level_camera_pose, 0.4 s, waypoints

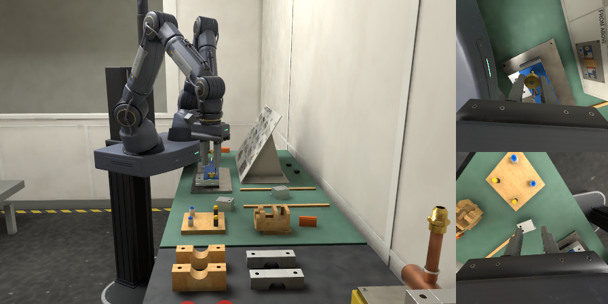R -52 288 1048, 0 100 0, -84 0 55, 34. L -69 349 1466, 0 100 0, 88 0 -47, 27. Base. Camera 449, 0 24 97, 100 0 0
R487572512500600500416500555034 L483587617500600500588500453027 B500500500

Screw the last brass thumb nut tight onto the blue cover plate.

L483590617500600500588500453000
